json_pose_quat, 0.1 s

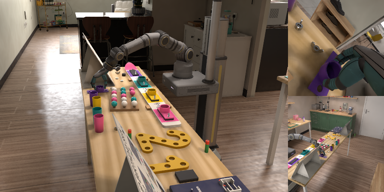R 665 208 28, 0 0 -100, 100 0 0, 42, tips 13 11 104, 17 66 105, 3 66 105. Base. Camera 850 1777 589, -26 -89 -36, -96 27 2
{"arm": {"position": [0.665, 0.208, 0.028], "rotation": [0.001, 0.707, 0.707, 0.000], "gripper": 0.042, "thumb": [0.013, 0.011, 0.104], "index": [0.017, 0.066, 0.105], "middle": [0.003, 0.066, 0.105]}, "base": [0.000, 0.000, 0.000]}

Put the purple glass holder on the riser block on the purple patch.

{"arm": {"position": [0.664, 0.208, 0.034], "rotation": [0.001, 0.704, 0.710, 0.000], "gripper": 0.028, "thumb": [0.014, 0.024, 0.102], "index": [0.017, 0.056, 0.104], "middle": [0.004, 0.059, 0.104]}}
